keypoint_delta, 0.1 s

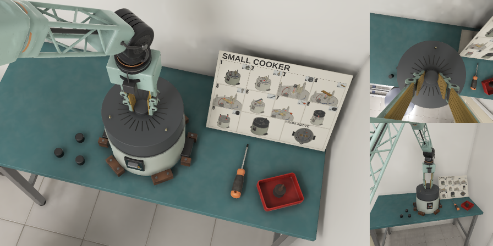R -123 1127 607, 0 100 0, 97 0 -24, 46. Base. Camera 2141, 0 90 44, 100 0 0

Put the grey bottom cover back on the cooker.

R500505500509500498491500502 B500500500
